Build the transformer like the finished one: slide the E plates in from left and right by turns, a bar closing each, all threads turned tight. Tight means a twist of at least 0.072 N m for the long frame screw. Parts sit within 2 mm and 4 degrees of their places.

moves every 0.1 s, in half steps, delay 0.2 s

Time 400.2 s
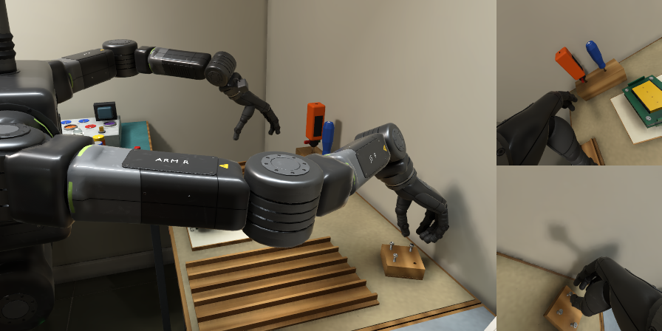C524 R588609416500600500600500503016t515531624i521562626m504563625r488563622l472565610e512555354 L507593515500600500411500455096t515521619i521387620m503401625r487386618l472389597e409541528

R498528499
R498516499
R497510498
R498502499
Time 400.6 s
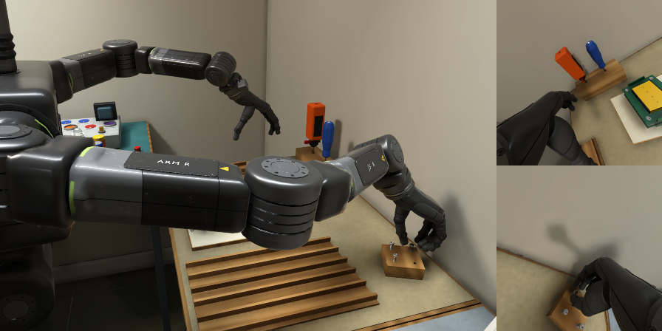C524 R588615416500600500600500503016t515531624i521562626m504563625r488563622l472565610e512557355 L507593515500600500411500455096t515521619i521387620m503401625r487386618l472389597e409541528

hold
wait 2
R499498497t500503500i500496500m500497500r500497500l500496500
Rt500505500i500494500m500495500r500495500l500494500
Ri500494500m500495500r500495500l501494500
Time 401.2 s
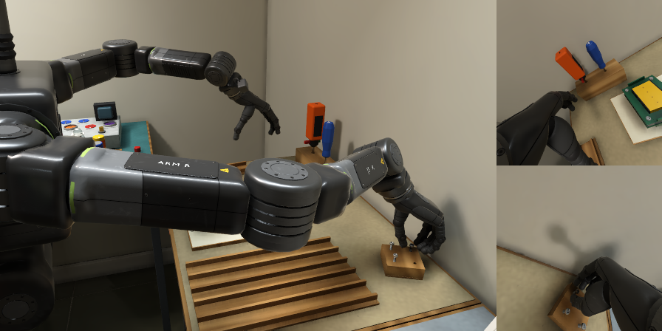C524 R588616417500600500600500503016t515531624i521562626m504563625r488563622l472565610e512557355 L507593515500600500411500455096t515521619i521387620m503401625r487386618l472389597e409541528

R498498499t500504500i500494500m500495500r500495500l501493500
Rt500504500i500494500m500495500r500495500l500494500
Rt500504500i500494499m500495500r500495500l500495499
Rt500501500i500497499m500499500r500493500l500495499
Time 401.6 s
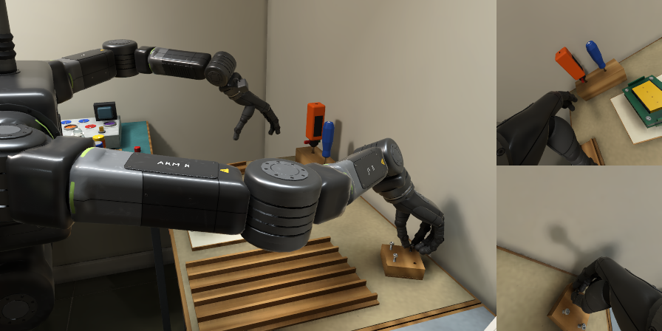C524 R588617416500600500600500503005t515536624i521556626m504557625r488558622l473558610e512557355 L507593515500600500411500455096t515521619i521387620m503401625r487386618l472389597e409541528

R498494499i500499499m500500499r500494500
R498486499t500501499i500501500
R498478499
R498472499
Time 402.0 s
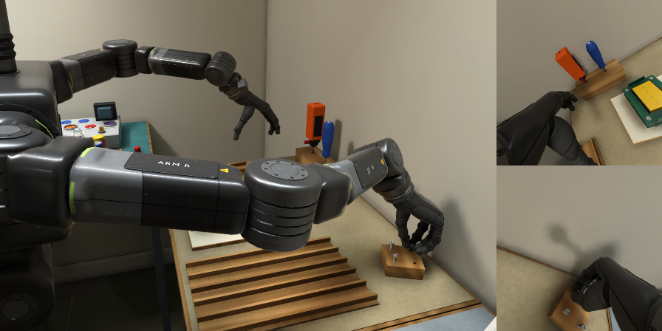C524 R588616416500600500600500503002t515537625i521552625m504555626r487550622l472552609e512557355 L507593515500600500411500455096t515521619i521387620m503401625r487386618l472389597e409541528

R497470498
R497468498
R493464500500498500500
R486456503500494500500
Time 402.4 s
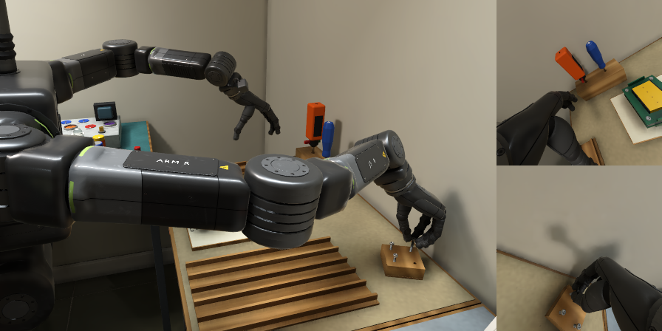C524 R588612416500600500600500503002t515537624i521553626m504555625r488549622l472551609e512556354 L507593515500600500411500455096t515521619i521387620m503401625r487386618l472389597e409541528

R467452508500484500500
R444456514500474500500
R425458519499464502500e499480452
R415458522499460502500e496478450
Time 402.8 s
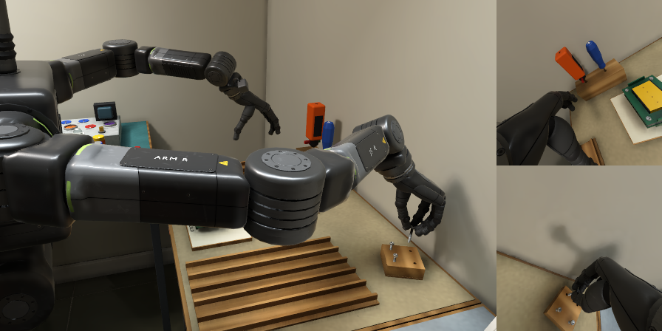C524 R585604417500600500600500507002t515537624i521553626m504555625r488549622l472551609e512552351 L507593515500600499411500455096t515521619i521387620m503401625r487386618l472389597e409541528

R412460523500456500500
R411462525500456500500
R412466523501458503500
R412472523501458503500
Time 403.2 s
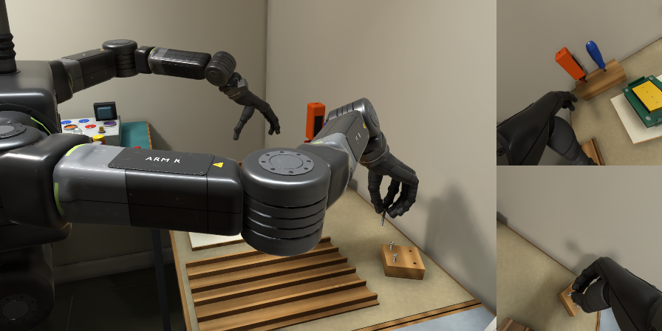C524 R570597421501600500594500533002t515537624i521553626m504555625r488549622l472551609e512549341 L507593515500600499411500455096t515521619i521387620m503401625r487386618l472389597e409541528

R414482524502458501500
R414488524500458500500
R412496523499458502500e497496486
R413498521499458502500
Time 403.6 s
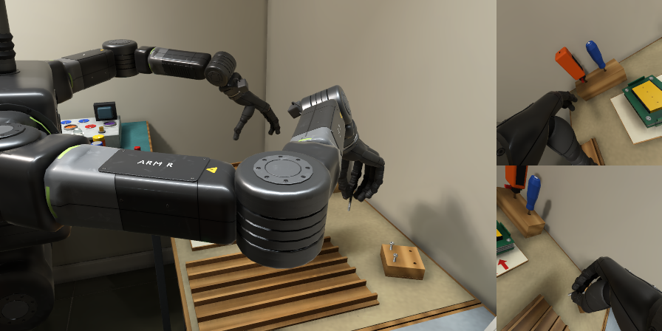C524 R553591426501600500581500558002t515537624i521553626m504555625r488549622l472551609e511548335 L507593515500600499411500455096t515521619i521387620m503401625r487386618l472389597e409541528

R412498523502456501500
R412498523502456501500
R414498524500458500500
R412498523499458502500
